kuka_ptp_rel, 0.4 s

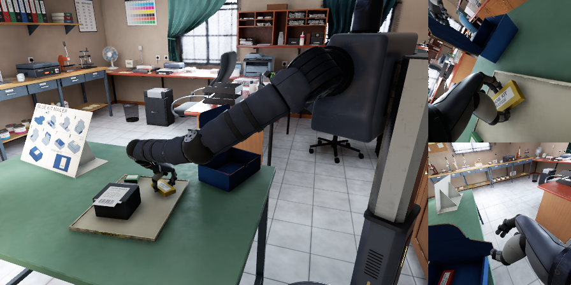R joints 20 23 -10 109 38 -70 48, 584 -152 1059, 15 66 -74, 98 -22 0, 36, tips 15 22 124, 23 72 125, 6 72 125, -9 40 66, -21 39 60. L joints 44 37 -43 46 95 -73 -112, 586 337 854, 21 -1 -98, 7 100 1, 47, tips 15 -13 124, 24 -75 126, 6 -75 125, -10 -40 65, -21 -39 59. Torso joints 820. Base. Camera -257 871 1425, 67 -64 -37, -70 -72 -1

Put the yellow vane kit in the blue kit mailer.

R: PTP_REL {A1 0.07, A2 -0.02, A3 -0.03, A4 -0.09, A5 0.00, A6 0.00, A7 -0.01}
R: GRIP(35.7)
L: PTP_REL {A1 -1.70, A2 10.98, A3 -0.13, A4 21.41, A5 2.56, A6 -0.97, A7 14.18}
L: GRIP(30.2)
L: SET_thumb({thumb_x -0.5, thumb_y -5.8, thumb_z -0.5})
L: SET_index({index_x -1.0, index_y 4.8, index_z -0.9})
L: SET_middle({middle_x 0.1, middle_y 4.1, middle_z -1.3})
L: SET_ring({ring_x 0.0, ring_y 0.0, ring_z -2.7})
L: SET_little({little_x 0.7, little_y -0.3, little_z -3.2})
